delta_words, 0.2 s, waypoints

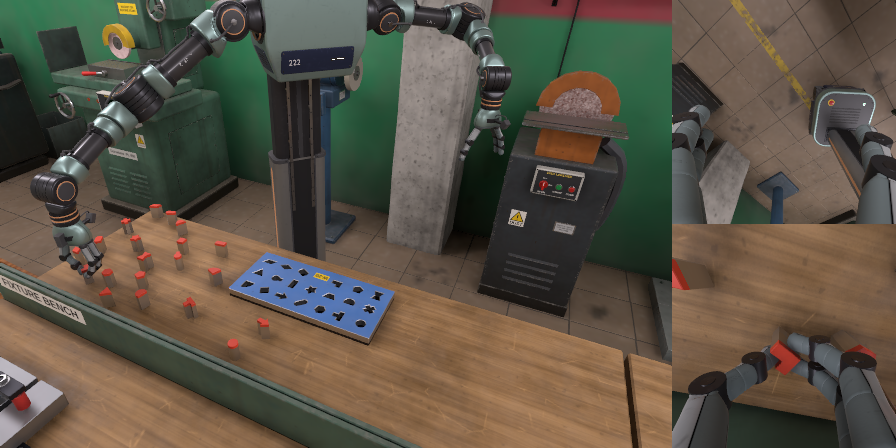R -643 690 874, 0 100 0, 99 0 -15, 6, tips 0 -12 145, 12 11 146, -12 11 146. L 472 539 1297, 0 100 0, -91 0 -41, 126, tips 0 75 145, 12 -74 147, -12 -74 147. Base. Camera 730, 0 53 85, 100 0 0

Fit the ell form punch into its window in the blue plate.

R up 7 close 6t500506497i500494498m500494498 L right 0 B500500500
